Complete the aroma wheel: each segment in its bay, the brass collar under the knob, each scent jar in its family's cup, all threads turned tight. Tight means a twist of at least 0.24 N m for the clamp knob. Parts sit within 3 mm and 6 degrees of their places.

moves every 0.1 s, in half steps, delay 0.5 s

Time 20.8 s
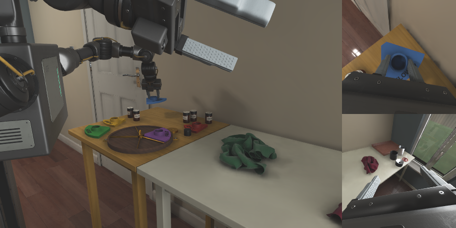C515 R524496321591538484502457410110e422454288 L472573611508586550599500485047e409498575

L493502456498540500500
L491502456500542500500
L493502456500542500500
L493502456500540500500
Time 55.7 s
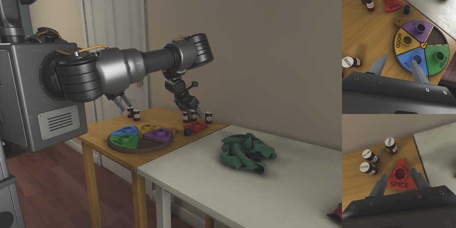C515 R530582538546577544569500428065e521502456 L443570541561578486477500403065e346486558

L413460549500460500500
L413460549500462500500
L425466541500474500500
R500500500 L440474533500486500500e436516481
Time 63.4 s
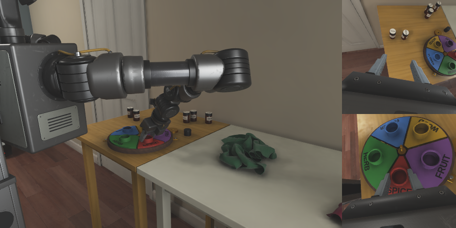C515 R473590488457577547574500567046e540513411 L399550565559576525540500408065e298482549

R512476506500506498500e500478496
R522458514500510498500e500462494
R526460524500520500500
R526474534498532500500
R523488538498538498500
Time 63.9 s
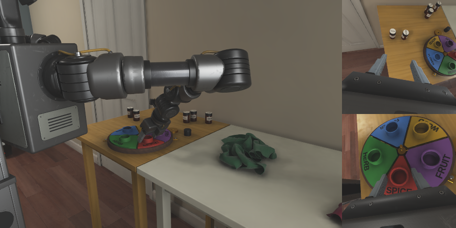C515 R473591488457577547574500567065e540513411 L399550565559576525540500408065e298482549

R523494538498538498500
R521496538498538498500
R521498538498538498511
R521500538498538498500
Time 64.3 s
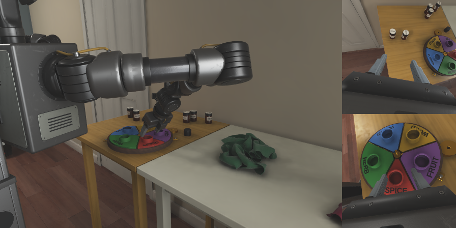C515 R477584491461577551579500561065e540508410 L399550565559576525540500408065e298482549

R522502536496538500500
R521500538496540500500e477472566
R522500536498538498500e473470568
R522502536498538498500
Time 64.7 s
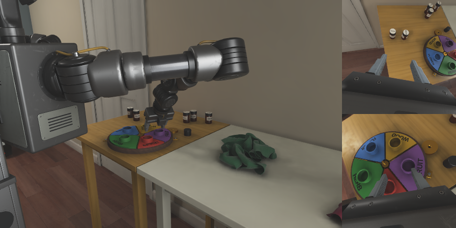C515 R481583498476578558593500538065e539506417 L399550565559576525540500408065e298482549

R520504534496538500500
R522502534496540500500
R520502534498540500500
R520500534498538500500
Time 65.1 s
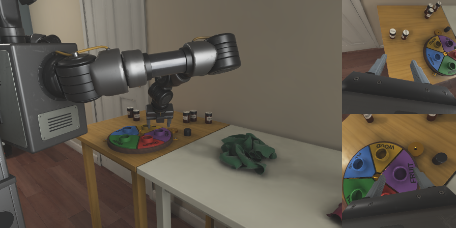C515 R486583506493580560599500511076e536502428 L399550565559576525540500408065e298482549

R520500534498538500500
R522502534498540500500
R520504532498538500500e451488559
R520506532498538502500e453494555
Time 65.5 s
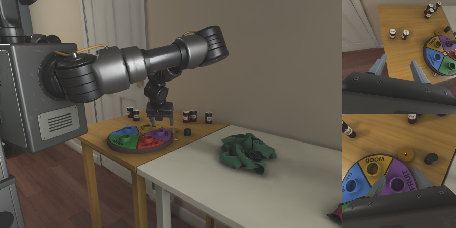C515 R490583514510581558599500484076e529497442 L399550565559576525540500408065e298482549

R520508534498536502500e457502549
R520516534498528500500
R520520532498520500500
R512522520
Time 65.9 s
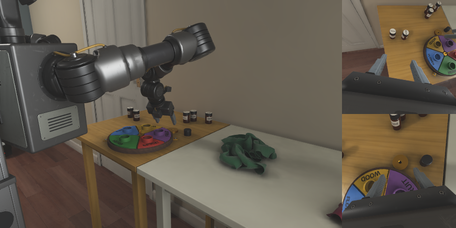C515 R494584521525582552591500458076e521494455 L399550565559576525540500408065e298482549

R504518508
R500512500
R500506498
hold
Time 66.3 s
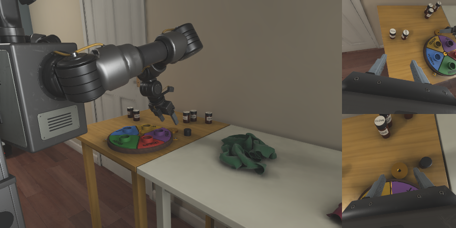C515 R498586528536583544578500437076e512494465 L399550565559576525540500408065e298482549

hold
hold
R504518504
R508536506
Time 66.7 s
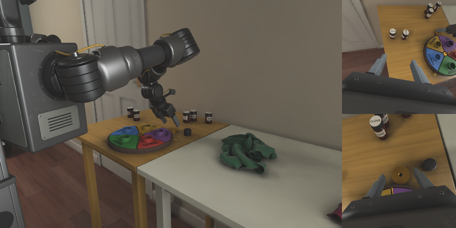C515 R500589531537583541575500434076e511498467 L399550565559576525539500408065e298482549

R508540506
R508528506
R504514504
R500506500
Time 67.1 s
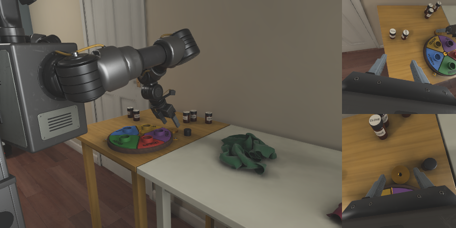C515 R500590531537583542575500434076e511498467 L399550565559576525540500408065e298482549

hold
R500500500500500500477
hold
hold
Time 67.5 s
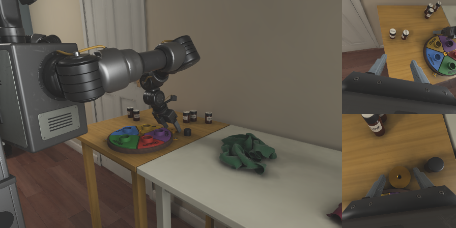C515 R502597532537583541575499434076e511503468 L399550565559576525540500408065e298482549

hold
hold
hold
hold
